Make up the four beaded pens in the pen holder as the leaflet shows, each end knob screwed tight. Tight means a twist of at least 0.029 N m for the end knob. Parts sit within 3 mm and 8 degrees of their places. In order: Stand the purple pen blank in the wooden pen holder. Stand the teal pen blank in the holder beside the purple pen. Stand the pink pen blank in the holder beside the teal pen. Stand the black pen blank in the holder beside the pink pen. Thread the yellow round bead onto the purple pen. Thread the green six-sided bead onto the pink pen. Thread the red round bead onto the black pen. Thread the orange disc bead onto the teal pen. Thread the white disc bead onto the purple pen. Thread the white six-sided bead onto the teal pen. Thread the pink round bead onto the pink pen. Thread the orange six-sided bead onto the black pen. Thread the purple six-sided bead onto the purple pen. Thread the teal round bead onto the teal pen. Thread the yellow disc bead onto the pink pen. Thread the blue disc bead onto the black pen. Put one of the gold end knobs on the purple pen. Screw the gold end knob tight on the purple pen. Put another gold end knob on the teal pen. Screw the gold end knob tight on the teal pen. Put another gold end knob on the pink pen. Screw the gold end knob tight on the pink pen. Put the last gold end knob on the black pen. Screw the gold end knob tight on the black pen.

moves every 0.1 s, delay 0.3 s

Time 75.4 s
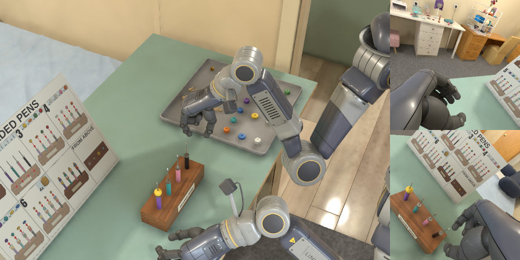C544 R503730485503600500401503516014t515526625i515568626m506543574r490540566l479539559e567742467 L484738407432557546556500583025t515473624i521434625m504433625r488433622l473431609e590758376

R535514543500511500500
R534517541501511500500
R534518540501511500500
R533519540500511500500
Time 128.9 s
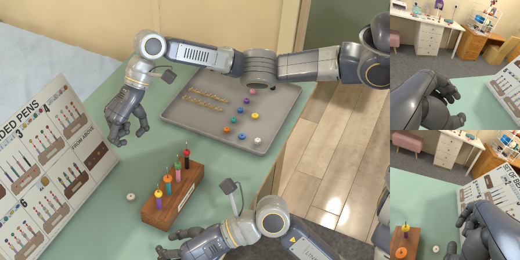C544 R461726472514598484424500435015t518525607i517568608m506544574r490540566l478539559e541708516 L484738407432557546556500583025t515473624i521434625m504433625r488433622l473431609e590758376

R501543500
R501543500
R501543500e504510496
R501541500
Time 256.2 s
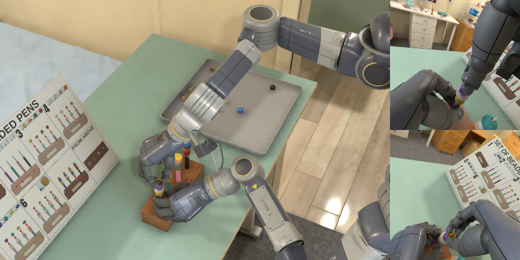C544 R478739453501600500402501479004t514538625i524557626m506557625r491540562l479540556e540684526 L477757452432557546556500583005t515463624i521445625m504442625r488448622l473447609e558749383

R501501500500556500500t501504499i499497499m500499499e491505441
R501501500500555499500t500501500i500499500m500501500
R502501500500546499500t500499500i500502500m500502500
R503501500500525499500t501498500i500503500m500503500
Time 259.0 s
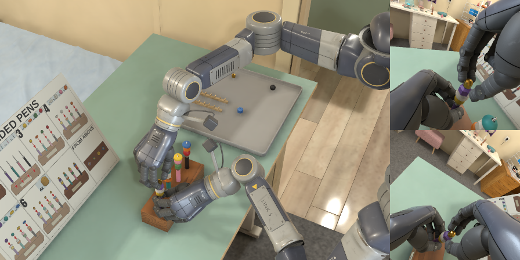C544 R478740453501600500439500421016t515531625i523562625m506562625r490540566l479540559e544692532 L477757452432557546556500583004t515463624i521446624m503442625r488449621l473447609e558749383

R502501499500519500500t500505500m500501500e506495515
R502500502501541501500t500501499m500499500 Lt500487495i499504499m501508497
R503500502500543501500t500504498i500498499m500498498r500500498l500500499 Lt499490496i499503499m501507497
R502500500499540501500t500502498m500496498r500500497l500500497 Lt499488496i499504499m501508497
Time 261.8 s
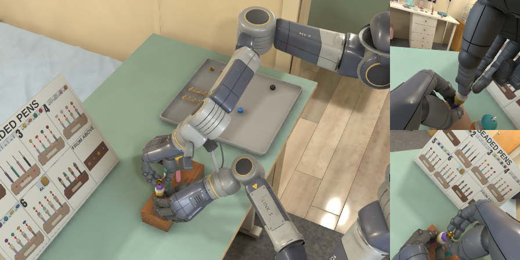C544 R478739453500600500404500530008t515533625i524559626m506553625r490540566l478539560e536680517 L477756452432557546556500583004t515462624i521445625m505441625r488450620l473447609e558749383

R503501501500529499500r500500497
R502500501501512500500t502508498i500497499m500497499l501500497
Rt502506499i500496499r500500497l500500497
R501501500500500500500r500501498 Lt501489496r500501500
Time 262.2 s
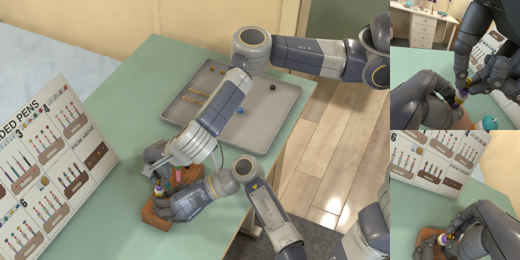C544 R478739453499600500442500582005t514533625i524556626m506551625r490540566l478539560e533682499 L477757452432557546556500583005t515463624i521445625m505442625r488449621l473447609e558749383

Rr500501498l500501498 Lt501487495i500505498r500501499
R501500500500501500500 Lt501484494i499507498m500509496
R501500501500512500500e500497486 Lr500501499
R501501501500524500500 Lr500499500
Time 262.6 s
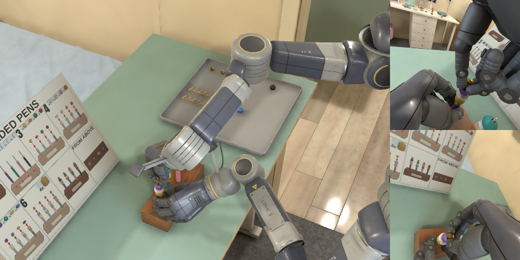C544 R478739453499600501451499587002t514535625i524556626m506549625r490540562l479539556e533683495 L477756452432557546556500583005t515463624i521445625m505442625r488449621l473447609e558749383

R501500500500521500500
hold
hold
hold
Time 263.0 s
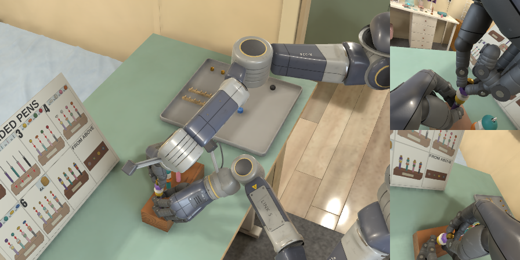C544 R478740453500600500468500595002t514535625i524556626m506549625r490541561l479540555e533683490 L477757452432557546556500583004t515463624i520445625m504442625r488450620l473447609e558749383

Rt504506499
R502501500500499500500t503505499
R501500500500482500500t501502500i499499500
R501500501500461500500t500499500i500501500m500501500
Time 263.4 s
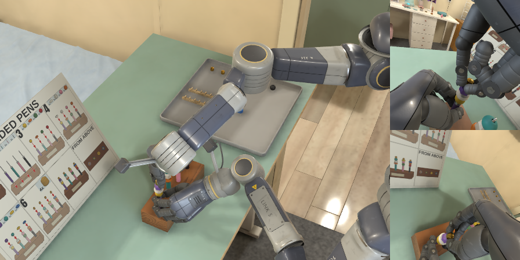C544 R478739453500600500475500597002t514535625i524556626m506549625r490541561l479540555e533684487 L477757452432557546556500583004t515463624i520445625m504442625r488449620l473447609e558749383

R501500502500449500500t500498500i500502500m500502500e503489552
R501500502499446500500t500497499i500503499m500504500 Lt500486495r500499501
R502501501499445500500t500496499i500504499m500505500e512493556
R502501500499445500500t500495500i500505500m500513501r500500502l500500502 Lt501485494i500507497
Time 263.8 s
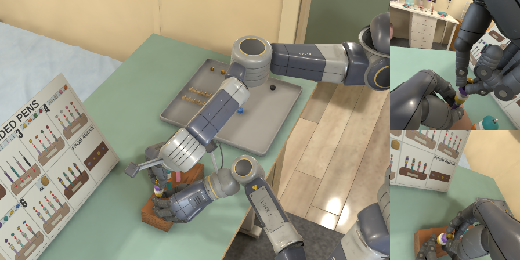C544 R478739452500600501449500586003t514534625i524557626m506548625r490541561l479540555e533683496 L477757452432557546556500583004t515463624i520445625m504442625r488449620l473447609e558749383

R501500499500447500500t500498500m500511501e517503547 Lr500501500
R501500499499450501500t501501500r500499503e516502537
R501500500499454500500m500502500r500500502l500500502e514501529 Li500506498r500502499e499499500
R501500500499459500500i499500500r500500502
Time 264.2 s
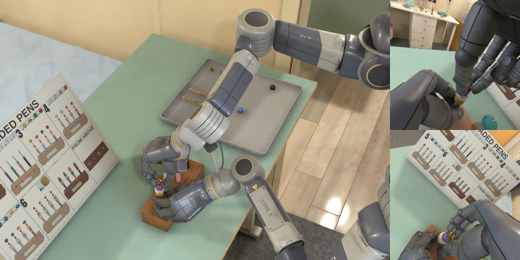C544 R478740453500600500402500521013t514530624i524561625m506555625r490541561l479540555e537680519 L477757452432557546556500583004t515463624i520445625m504442625r488448621l473447609e558749383

R500499500499462501500r500500502
R500500500499463500500
R500501500499463500500l500499501e499522497
R501501499500462500500
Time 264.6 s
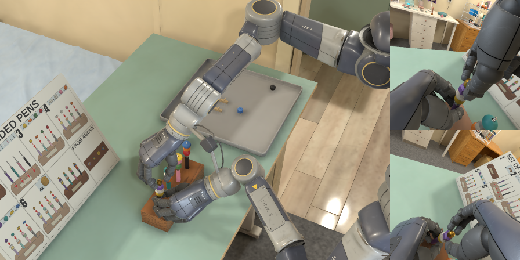C544 R478740453500600501408501460017t515530624i524563626m506562625r490540564l478540558e543682532 L477757452432557546556500583004t515463623i521446625m504442625r488449621l473447609e558749383

R501500500500459501500
R501501500500454500500
R502501499500456500500
R502500498499474500500
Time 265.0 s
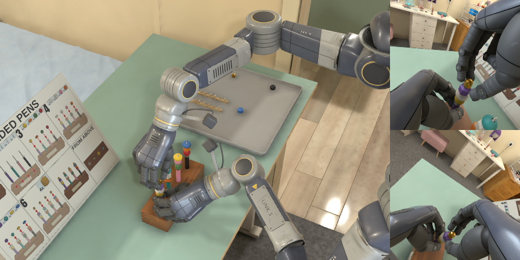C544 R478739453501600500449500414017t515531624i523563626m506562625r490540566l478539559e544691531 L477757452432557546556500583004t515463623i521446625m504442625r488450620l473447609e558749383

R502500500500492501500
Lt500486495r500499500
Lt500491497i500503498m500508496r500499501
Lt500489496i499504498
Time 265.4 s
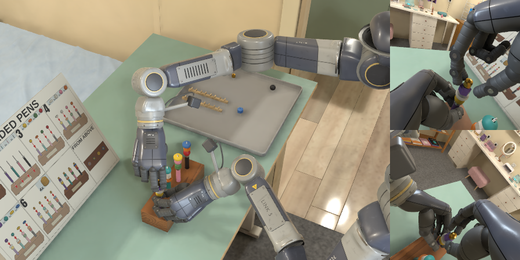C544 R478739452501600499501499400017t515531624i523563626m506562625r490540566l478539559e538695520 L477757452432557546556500583004t515462623i521446625m504442625r488450620l473447609e558749383

Rt500501500i500497500m500498500 Lt501487496i499505498m500509496
R500501499t500505500i500494500m500495500 Lt501485495i499506498r500501500
R499501498501501500500i500494500
R500500499501514500500t500505500i500493499m500495500
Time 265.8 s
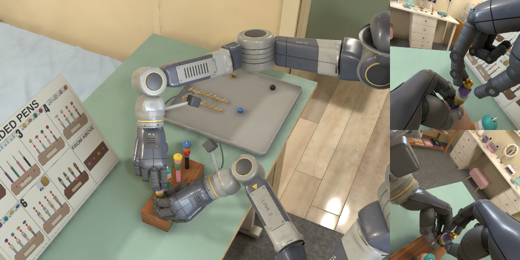C544 R478739453500600499504499400017t515531624i523563626m506562625r490540566l478539559e538695520 L477757452432557546556500583005t515463624i521445625m504442625r488450621l473447609e558749383

R501500500501534500500t500504500i500498499m500495500e512499528 Lm501509496
R502500501500543500500t500504500m500497500
R502500501499543501500t501504499i500497499m500498499l501500500e511486525
R501501500500541501500t501504498i499496499r500500498l501500498
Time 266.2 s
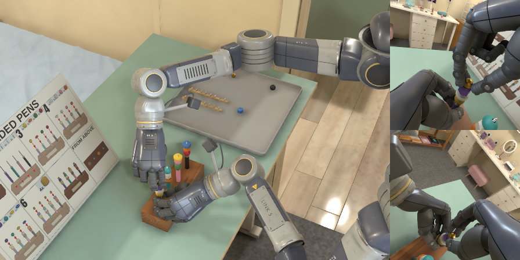C544 R478740452500600501495501400007t515535624i524557626m506558625r490540566l478539559e539695521 L477757452432557546556500583004t516463624i521445625m504442625r488450621l473447609e558749383

R502501499500540500500i499495499r500500497
R502501499499539500500l500500497
R501501500499540500500t502504499i499497499r500500497
R501501499500541500500 Lr500502499
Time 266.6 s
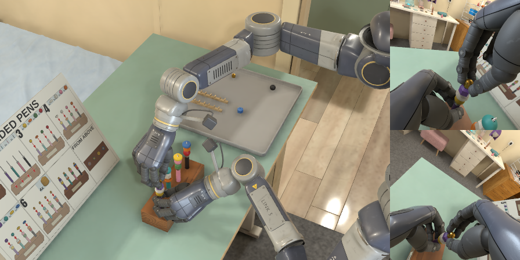C544 R478739453500600501437501422005t514536625i524557626m506556625r490540565l479539559e544690532 L477757452432557546556500583004t516463624i521445625m504442625r488450621l473447609e558749383

R501500499500543500500t503505499i500498499r499501498l500501499
R501500499500547500500e485492467
R500500499500550500500 Lt500485494r500499500
R500500499500551500500e485497453
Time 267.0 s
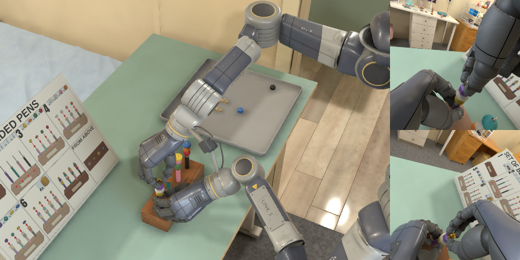C544 R478740452500600500407500464005t514535624i524555625m506556625r491540562l479539556e542682529 L477757452432557546556500583004t515463624i521445625m504442625r488450621l473447609e558749383

R501501499500551500500
R502500500501551499500e491504448
R502501500500546499500
R502501499500528500500
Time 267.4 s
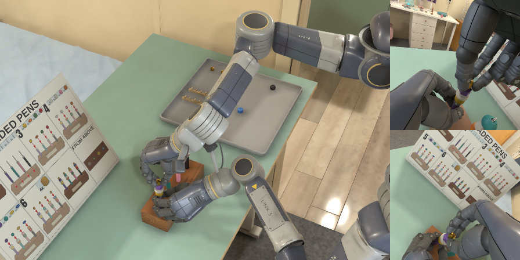C544 R478740452500600499409500542005t514536624i524555625m507557625r490541561l478540555e535680513 L477757452432557546556500583004t515462624i521445625m504442625r488451620l473447609e558749383

R502501500
hold
hold
R501501501500515499500
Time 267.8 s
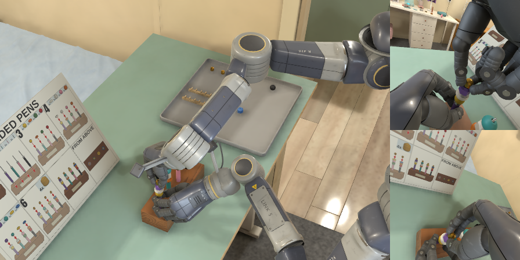C544 R478739452500600500450500587005t514535624i524555625m507557625r490541561l478540555e533683495 L477757452432557546556500583004t515462624i521445625m504442625r488451620l473447609e558749383

R501501500500527500500e500502470 Lr500501500
R502501499500520500500
hold
hold
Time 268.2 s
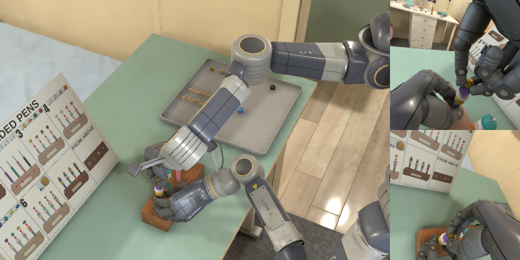C544 R478739452500600499459501591005t514535624i524555625m507557625r490541561l478540555e532684492 L477756453432557546556500583004t515462624i521445625m504441625r488450620l473447609e558749383

hold
hold
R500500500500478500500t503503499i499499500
R500500500500456500500t501501500i499500500m500499500e500490544
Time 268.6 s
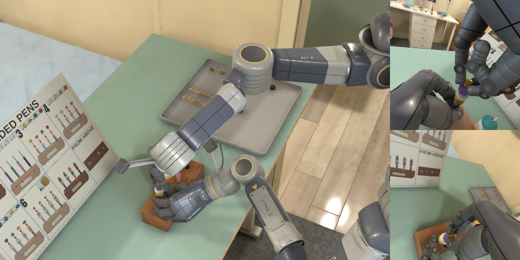C544 R478740452500600499476501597005t514535624i524555625m507557625r490541561l478540555e533684487 L477757452432557546556500583004t515463624i521445625m504441625r488451620l473447609e558749383

R501500502500447500500t500499500i500501500m500501500
R502500502500445500500t499498500i501502500m500503500
R502500500499444500500t499497500i501504500m500505500e512494556
R502500499499444500500t499497500i500504500m500505500
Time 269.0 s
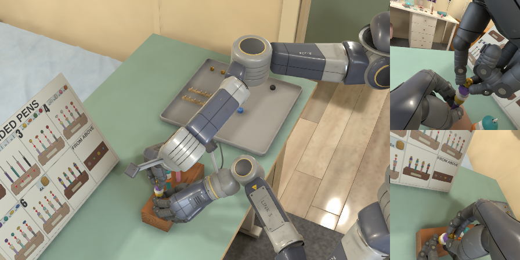C544 R477740452501600500455501589006t515535624i524555625m506556625r490541561l478540555e533682496 L477757452432557546556500583004t515462623i521445625m504442625r488452620l473447609e558749383

R502500499500447501500i500503500e516504545
R502500499499450501500t500500499i500503500r500500502l500500501e516502537 Lt500490497i500503499m500508497r500498501e499499500
R501500500499454500500t501501500m500501500l500499502
R501500500499458500500t501501500i499502500l501499503e510510519 Lt500491497r500499500e497500500
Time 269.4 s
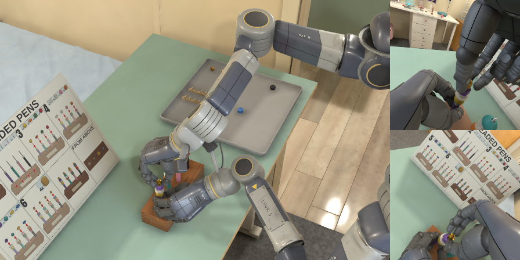C544 R478740452501600500402501518013t514531625i525559625m506560625r490541561l478540555e537680519 L477757452432557546556500583004t515462623i520445625m504442625r488452620l473447609e558749383

R501500499499461500500r500500502
R500499499499462501500r500500502
R501500500499462500500r500500502l500500502 Lt501488496i500504498r500498501
R501501500499461500500r500500502e495520488 Lt501485495i500506498m501509496
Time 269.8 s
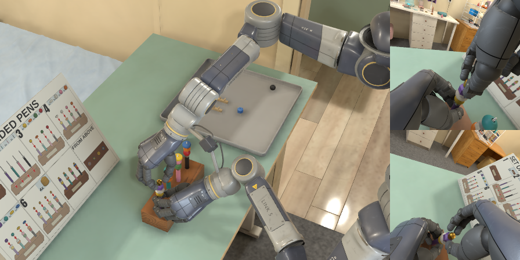C544 R478740452501600501413502451016t515531624i524561625m506562625r490541563l478539557e543683531 L477757452432557546556500583005t515463624i521445625m503442625r488451620l473447609e558749383

R501501499500458501500l500500501 Lt501484494r500500501
R501500499500454501500 Lr500501500
R502500499500461500500
R502501499500480500500
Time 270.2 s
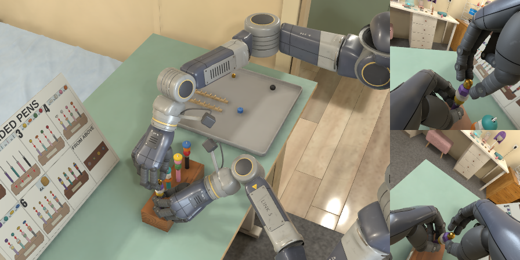C544 R478740452501600500454501411016t515531625i523562625m506562625r490541565l479539559e543692530 L477757452432557546556500583004t515463624i521445625m503442625r488450620l473447609e558749383

R502500500500494501500
R502500501 Lt500488495i499504498
Lt500491497i499503499m501508497
Rt500506500i500496500m500495500 Lt500488496i500504499
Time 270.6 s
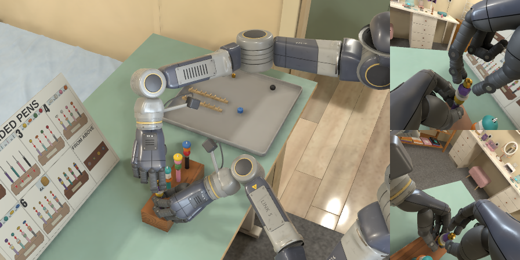C544 R478739452501600500502500400016t515531625i523562625m506562625r490541566l478539560e538695519 L477757452432557546556500583004t515462624i521446625m504442625r488451620l473447609e558749383

Lt501486495i500505498m501509496
Ri500496500m500495500 Lt501485495i500506498
Rt500501500i500496500m500495500 Lt500490497i499503499r500498501
Ri500496500m500495500 Lm500508497
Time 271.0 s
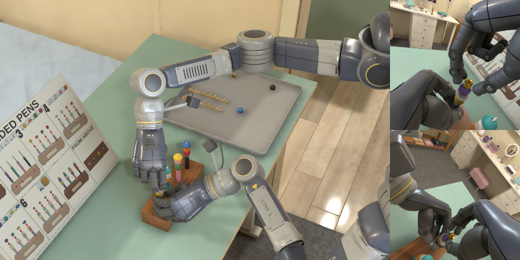C544 R478739452500600500504500400014t515532625i523561625m506562625r490541566l478539560e538695519 L477757452432557546556500583005t515463624i521445625m504442625r488451620l473447609e558749383

R502501500i500495500m500497500 Lr500499500
Rt501505499i500499500m500499499 Li500503499
Rt501508497i500500499m500498498r500500498l500500498
R501501501500509500500t501508498r500500497 Lt501488496i500504499
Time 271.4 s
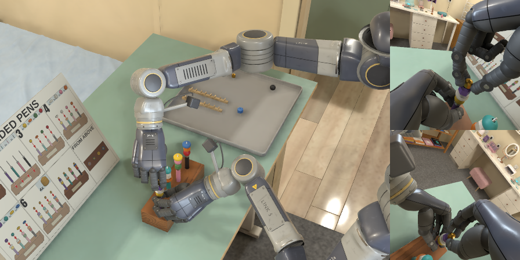C544 R478739452500600500504500400007t515535625i524557625m507556626r490541566l478539560e538695519 L477757452432557546556500583004t515463624i521445625m504442625r488451620l473447609e558749383

R501501500501528500500t500506498l501500497 Lt501486495i500505498
R502501501501542500500i499498500r500500497e513495531 Lt501484494i500506497m501509496r500499501
R502501501500544500500 Lt501483494i500507497m501510496l499501500
R502500500499542500500t502505499l500501498 Lr499500500
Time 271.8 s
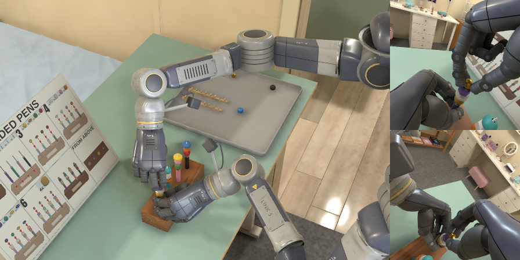C544 R478740452500600500499500400006t515536624i524557625m507557626r490541564l478539558e539695520 L477757452432557546556500583005t515463624i521445625m504442625r488451620l473447609e558749383

R502500499499540500500 Lt501484494i499506498r500501500
R502501498500539500500
R502501499500540500500
R502501499500541500500t505505499i500498499r500501499
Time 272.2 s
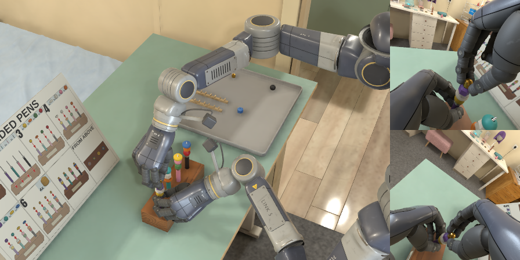C544 R478740452500600501447501415005t513536624i524557626m507556625r490541562l479539556e544691532 L477757452432557546556500583004t515462624i522446625m504441626r488450620l473447609e558749383

R501501499500542500500
R501501499500546500500e485489468
R501501499500549500500
R501500499500551500500
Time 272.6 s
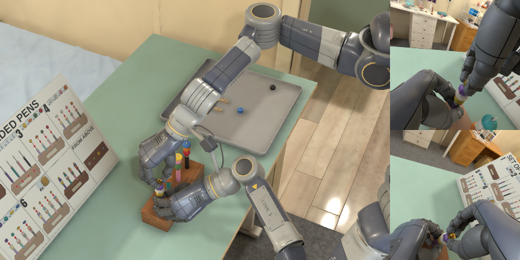C544 R478740452500600500409500460006t513536624i524556626m507557625r490541561l479540555e542684530 L477757452432557546556500583004t515462624i521446625m504441626r488451620l473448609e557749383

R501501499500552499500e486500449
R501501499501552499500 Lm500511495r500502499
R502500500501550499500
R503501500500534499500
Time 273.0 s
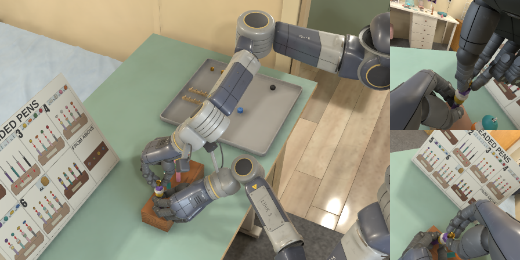C544 R478740452500600499404500527005t515536625i524557625m507555625r490541560l478540555e536682515 L477757452432557546556500583004t515462624i521445625m504441626r488451620l473448609e557749383

R503501500500514499500
Li499507497m501512494r500498501
hold
R501501501500501500500
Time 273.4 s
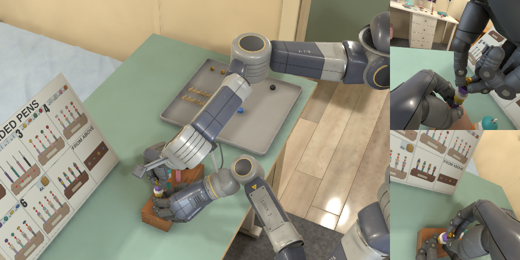C544 R478739451500600499449500586004t514536625i524557626m507554624r490541560l478540555e533684496 L477756452432557546556500583004t515462624i521445625m504441626r488452620l472448609e557749383

R501501501500512500500e500498486 Li500507498r500499500e499500500
R501500501500525500500
R501500500500521500500
R502501500500509500500
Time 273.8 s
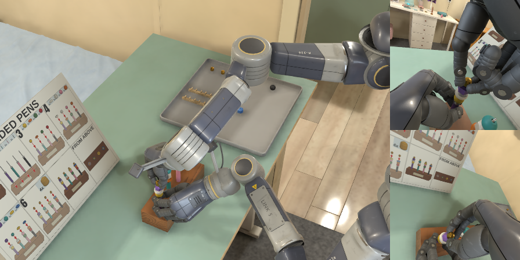C544 R478740452500600499452501587004t514536625i524557626m507554624r490541560l478540555e532684494 L477756452432557546556500583004t515461624i521445625m504441626r488452620l472448609e558749383

hold
Lt502485495r500498501
R501500500500499500500t503505499
R500500500500484500500t501502500i500499500 Lr500499500
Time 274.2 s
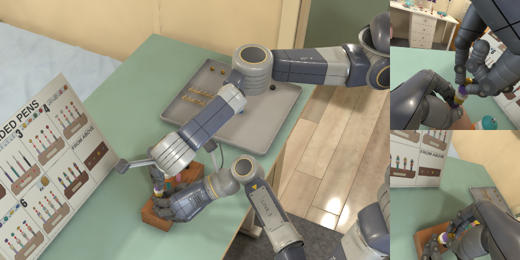C544 R478740452500600499476500597005t514536625i524557626m507554624r490541560l478540555e533684487 L477756452432557546556500583004t515462624i521445625m504441626r488451619l473448609e557749383

R500500500500465500500t500499500i500501500m500501500e499493534
R501500502500455500500t500498500i500502500m500502500
R502501502500453500500t500497500i500504500m500504500e504492546 Li499507497r500498501
R502501501500453500500t500496500i500505500m500505500
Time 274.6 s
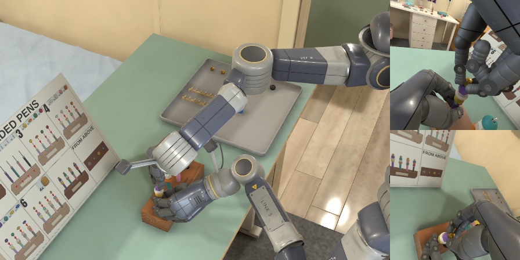C544 R478740451500600499472501596005t514536625i524557626m507554625r490541560l478540555e533684489 L477756452432557546556500583004t515462624i521445625m504441626r488451620l473448609e558749383

R502500500500453500500t500495500i500505500m500508501r500500502l500500502e511496547
R502500499499453500500t501497500r500499503 Lm501511495r499500500
R501501500499453500500r500498503e515503541
R501501500499454500500t501500499r500499503l500500502
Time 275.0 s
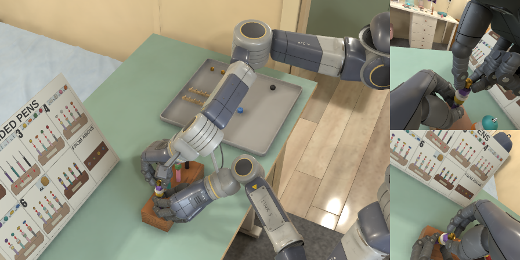C544 R478740452501600500414500551012t514532625i524561626m507558624r490541560l478540555e534681509 L477757452432557546556500583003t516462624i521446625m504442625r488450620l473448609e558749383

R501500500499455500500i499500500e513505528 Lr500499501l500501500e499500500
R501499500499468501500r500500502
R500499500499487501500e504499507
Rr500500501l501499501 Lr501502499l500499501
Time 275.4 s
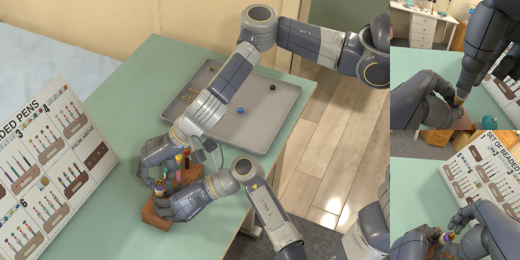C544 R478740452501600501402501483019t515529625i524564626m507564625r490540564l478540557e540682526 L477757452432557546556500583003t516462624i521446625m505442625r487450620l473448609e558749383

hold
hold
hold
R501501502 Li500505498r500501500l499501499
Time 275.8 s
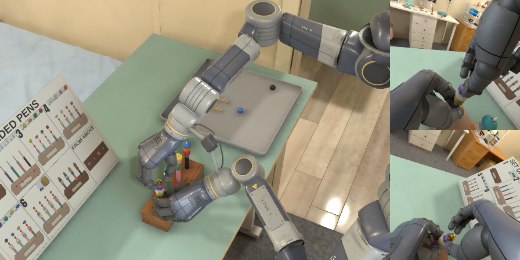C544 R478739452500600500411500455019t515529624i523564626m507564625r490540566l478540558e543682531 L477757452432557546556500583003t516462624i521446625m505442625r488449621l473449609e558748383

R502501502t500503500i500495500m500495500
Rt500504500 Li499506498l499500500
Ri500494500m500495500
Rt500504501i500494500m500494500
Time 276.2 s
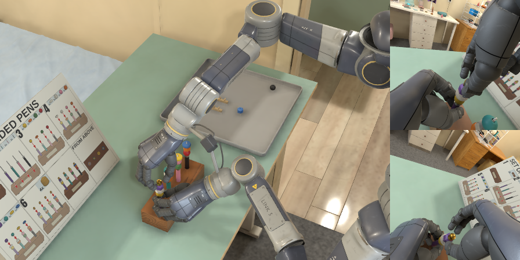C544 R478740452500600500410500455019t515529624i523564626m507564625r490540566l479539559e543683531 L477757452432557546556500583004t516462624i521446625m505442625r488450620l473448609e558748383

Ri500494500m500494500
Rt500504500m500494500
Rt500503499i500497499m499498499
R502501501t500508497i499496498m499496498r500500499
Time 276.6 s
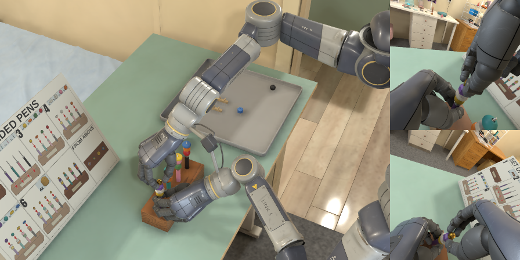C544 R478740452500600500410500456010t515533624i524558626m507558626r490540566l479539559e543683531 L477757452432557546556500583004t516462624i520446625m505442625r488450620l473449609e558748383

Rt501514495i499494497m499494496r500500497l500500497
Rt502516495i498493497m500492496
R501501500500503500500r500500497l501500497
R501501500500516499500r500500497l501501498
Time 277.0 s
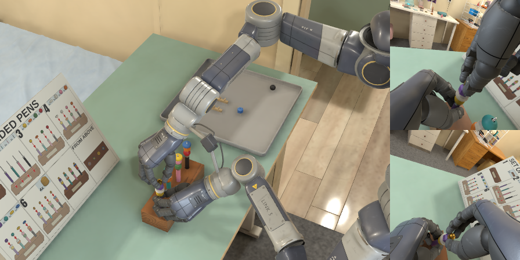C544 R478739452500600500410500456006t515534625i524555626m506556626r490540566l479539559e543683531 L477757452432557546556500583004t516463624i520446625m505442625r488450620l473448609e558748383

R502501500500531499500l501501498e491488482
R502501499500538500500r500500497l500500498
R502501499501540500500r500500497l500500498
R501501500501540499500e486495464 Li500505498m500510496l500501500
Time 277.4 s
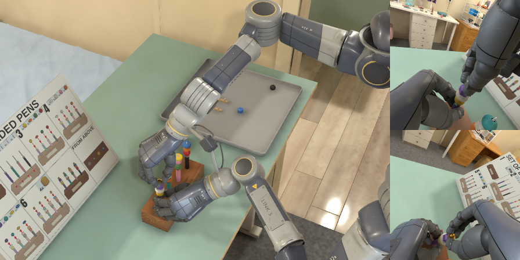C544 R478739452500600500406500465005t515535625i524554625m507556625r490540562l479539556e542682530 L477757452432557546556500583004t516463624i520446625m505442625r488450621l473448609e558748383

R501501499500540500500r500501497l500501498
R501501499500539500500 Lm500511495r500502499l499499500
R501501500500539500500e491504461
R501501500500539500500t506515495r499501499l500501499
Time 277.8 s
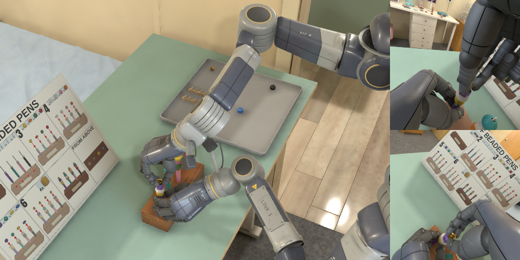C544 R478740452500600500401500515004t513536624i523554625m507556625r490540559l479540554e537678518 L477757452432557546556500583004t516463624i520446625m505442625r488450621l473448609e557749383

R502501500501539500500 Lr500502499l500501500
R502501500500540499500t508515495i499496499m498491496r500502499e498505458
R502501500500537499500
R502501500500522500500
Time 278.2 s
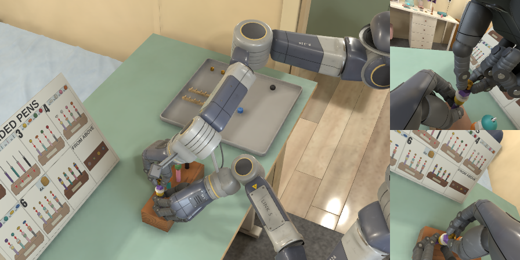C544 R478739452500600499426500568004t512536624i523553625m507556625r490541557l479541552e533680502 L477756452432557546556500583004t515463624i521446625m505442626r488449621l473448609e558749383

R502501500500507500500 Lt502484494l499499500
R501501501500501500500
hold
hold
